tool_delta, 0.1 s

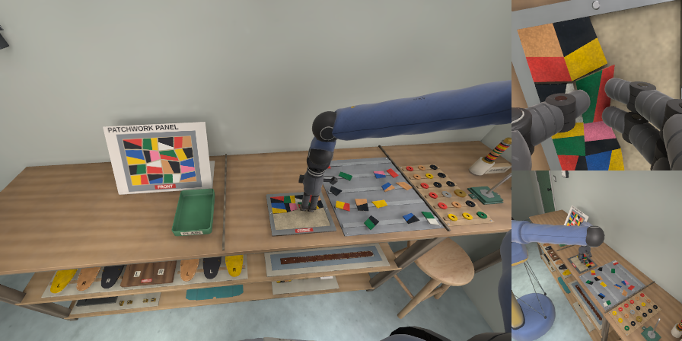R 206 690 502, 0 100 0, -15 0 -99, 13, tips 0 -18 177, 15 17 178, -15 17 179. Base. Head -5 45. Camera 726, 0 71 71, 100 0 0

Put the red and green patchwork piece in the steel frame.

R495499502501500493487t500510496i500492497m500492497 B500500500
